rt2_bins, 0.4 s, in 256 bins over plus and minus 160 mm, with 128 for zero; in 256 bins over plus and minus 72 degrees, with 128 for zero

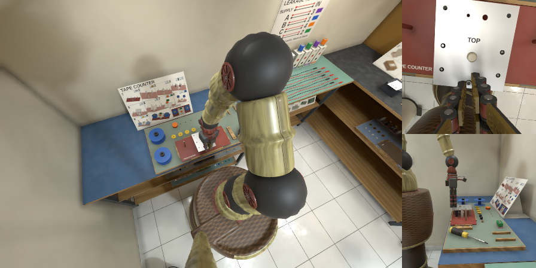R 348 -52 900, 0 0 -100, 5 -100 0, 8. Camera 34 160 1728, 43 -23 -87, -47 -88 0

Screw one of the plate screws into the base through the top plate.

0 128 128 128 128 128 128 228
